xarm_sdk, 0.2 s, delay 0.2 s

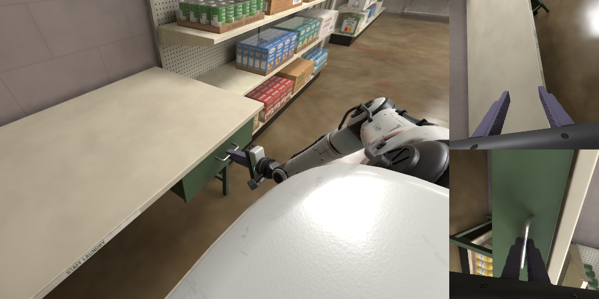R 491 -580 738, 93 -16 -33, 33 -3 95, 12. L 426 205 1019, 58 -36 -73, -78 -2 -62, 60. Base. Head -52 42. Camera 119 -65 1333, 46 -59 -67, -79 -61 0
right.set_servo_cartesian([491.1, -579.8, 738.3, 109.0, 1.6, 80.5])
right.set_gripper_position(78)
left.set_servo_cartesian([426.0, 205.5, 1019.3, -139.6, -17.3, -102.6])
left.set_gripper_position(396)
base.move(0.0, 0.0, 0.0)
head.move(-52.1, 42.0)

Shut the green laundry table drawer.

right.set_servo_cartesian([491.7, -580.6, 736.3, 109.0, 1.6, 80.5])
right.set_gripper_position(0)
left.set_servo_cartesian([427.7, 204.6, 1018.6, -139.7, -17.2, -102.6])
base.move(0.6, -0.2, 0.1)
